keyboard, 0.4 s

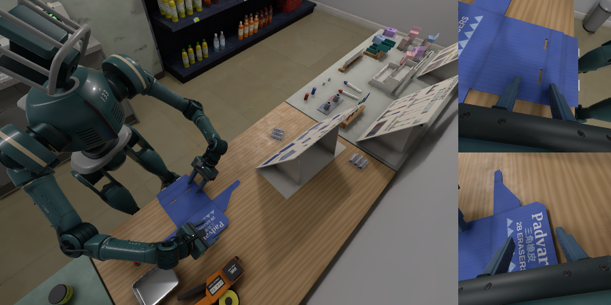R -89 836 223, 48 70 52, 67 8 -73, 70. L -164 848 412, -52 70 -49, -68 0 73, 46. Base. Camera 866, -1 82 57, 100 2 0

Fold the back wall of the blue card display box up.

R> a8 f8 w4 e1
